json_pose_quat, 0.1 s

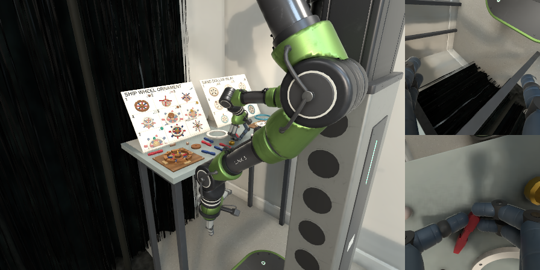R 403 -244 799, 1 0 -100, 14 99 0, 6, tips 0 -13 128, 12 8 130, -12 12 131. L 176 138 709, 34 -60 -72, -17 71 -68, 126, tips 0 75 145, 12 -74 147, -12 -74 147. Base. Camera -269 586 1225, 71 -62 -35, -67 -74 -4
{"right": {"position": [0.403, -0.244, 0.799], "rotation": [0.003, 0.070, 0.998, 0.000], "gripper": 0.006, "thumb": [0.000, -0.013, 0.128], "index": [0.012, 0.008, 0.130], "middle": [-0.012, 0.012, 0.131]}, "left": {"position": [0.176, 0.138, 0.709], "rotation": [0.131, -0.145, 0.916, -0.350], "gripper": 0.126, "thumb": [0.000, 0.075, 0.145], "index": [0.012, -0.074, 0.147], "middle": [-0.012, -0.074, 0.147]}, "base": [0.000, 0.000, 0.000]}

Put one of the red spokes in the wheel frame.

{"right": {"position": [0.402, -0.243, 0.807], "rotation": [0.002, 0.070, 0.998, 0.001], "gripper": 0.004, "middle": [-0.012, 0.009, 0.130]}, "left": {"position": [0.177, 0.138, 0.709]}}
